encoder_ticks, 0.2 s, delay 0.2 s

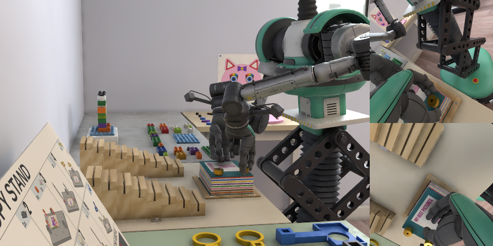R joints 21 4 -47 113 28 -89 153, 365 156 94, 14 93 -35, 0 -35 -94, 14, tips 15 32 124, 21 61 125, 4 62 125, -13 62 121, -28 64 110. L joints 84 81 -100 117 116 -69 -94, 315 253 75, 1 1 -100, 47 88 1, 31, tips 15 -24 124, 24 -70 125, 6 -69 125, -10 -40 64, -22 -40 58. Torso joints 245. Base. Camera 663 1334 391, -17 -97 -17, -99 17 1
2289,2096,1514,3337,2370,1036,3791,14,15,32,124,21,61,125,4,62,125,-13,62,121,-28,64,110,3008,2971,914,3381,3372,1261,983,31,15,-24,124,24,-70,125,6,-69,125,-10,-40,64,-22,-40,58,245,0,0,2048

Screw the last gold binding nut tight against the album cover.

2282,2101,1516,3334,2371,1049,3785,17,15,33,124,21,62,125,4,68,126,-13,62,121,-28,65,110,2941,3155,919,3539,3228,1596,1445,29,15,-24,124,24,-69,125,6,-67,125,-10,-40,66,-21,-40,59,245,0,0,2048
